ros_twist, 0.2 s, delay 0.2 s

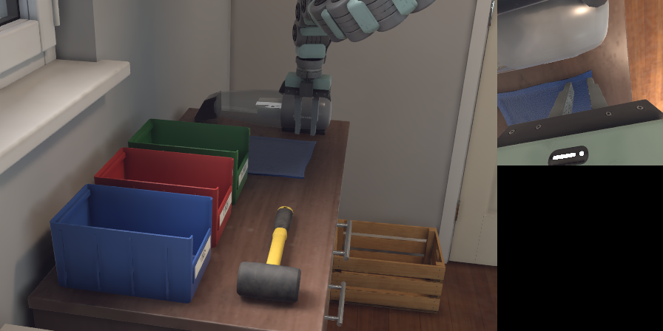R 367 -208 882, -1 0 -100, -100 3 1, 28. Camera 235 1401 1479, 16 -90 -40, -98 -18 3

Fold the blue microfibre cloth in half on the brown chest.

twist: {linear: {x: 0.001, y: 0.001, z: -0.040}, angular: {x: 0.00, y: 0.00, z: 0.00}}
gripper: {position: 0.028}
